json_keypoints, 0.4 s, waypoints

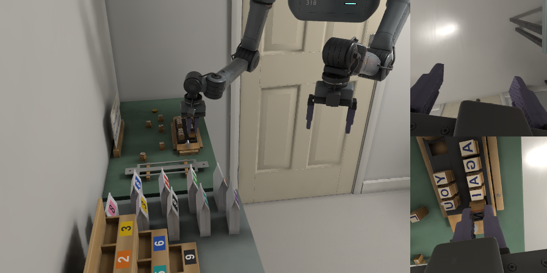R 309 -474 79, -6 -9 -99, -42 91 -6, 17. L 565 29 291, 0 0 -100, 0 -100 0, 94. Base. Camera 1543 -15 773, -83 -27 -48, -30 95 -2
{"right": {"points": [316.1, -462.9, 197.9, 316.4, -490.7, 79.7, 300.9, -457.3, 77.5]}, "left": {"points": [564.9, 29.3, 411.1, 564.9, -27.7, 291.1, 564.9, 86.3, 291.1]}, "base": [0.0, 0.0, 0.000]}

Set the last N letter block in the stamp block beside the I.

{"right": {"points": [323.4, -448.0, 182.1, 318.0, -480.8, 65.8, 305.8, -454.8, 62.7]}, "left": {"points": [565.0, 29.2, 411.2, 565.0, -27.8, 291.2, 565.0, 86.2, 291.2]}, "base": [0.1, 0.1, 0.000]}
